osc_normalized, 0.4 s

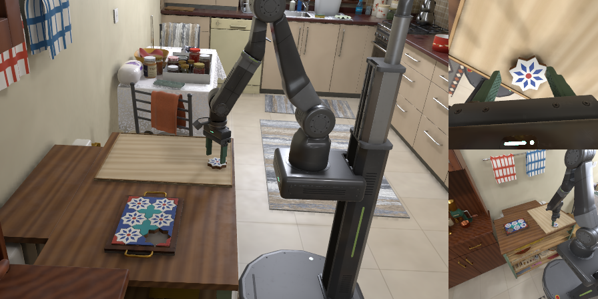R 405 -29 55, 0 0 -100, 62 -79 0, 75. Base. Camera 425 1395 787, -3 -90 -44, -100 1 5

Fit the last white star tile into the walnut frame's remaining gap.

[-0.043, -0.096, -0.038, 0.008, 0.002, 0.033, -0.36, 0.000, 0.000, 0.000]
